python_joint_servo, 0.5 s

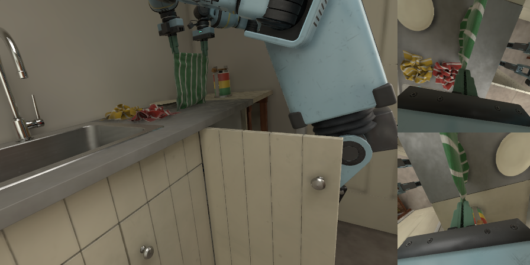R joints 125 33 -85 83 102 -104 -35, 529 -188 1173, 2 2 -100, 100 -4 2, 3. L joints 131 15 -94 71 113 -94 -34, 537 54 1181, 0 -9 -100, -100 1 -1, 3. Torso joints 468. Base. Camera -90 838 1064, 56 -79 -26, -83 -55 -12
right.servo_j([2.179, 0.577, -1.484, 1.456, 1.789, -1.808, -0.617])
right.gripper.move(0.003)
left.servo_j([2.284, 0.265, -1.643, 1.238, 1.969, -1.642, -0.594])
left.gripper.move(0.003)
torso.move(0.468)
base.move(0.000, 0.000, 0.000)

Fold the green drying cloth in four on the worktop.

right.servo_j([2.195, 0.633, -1.502, 1.600, 1.825, -1.780, -0.529])
right.gripper.move(0.000)
left.servo_j([2.297, 0.329, -1.640, 1.404, 1.977, -1.610, -0.498])
left.gripper.move(0.005)
torso.move(0.467)
